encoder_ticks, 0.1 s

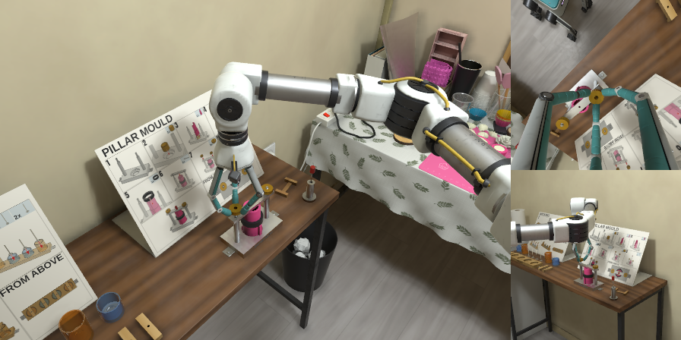R joints 90 54 -82 79 -93 96 -156, 598 -320 138, 0 0 -100, 100 1 0, 23, tips 0 -18 199, 16 9 199, -15 9 199. Torso joints 338. Base. Camera 279 223 798, 34 -68 -65, -90 -45 0
3070,2660,1120,2945,988,3136,275,23,0,-18,199,16,9,199,-15,9,199,338,0,0,2048

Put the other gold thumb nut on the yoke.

3064,2662,1119,2946,985,3129,274,8,0,-2,193,-3,-3,192,4,-3,191,338,0,0,2048
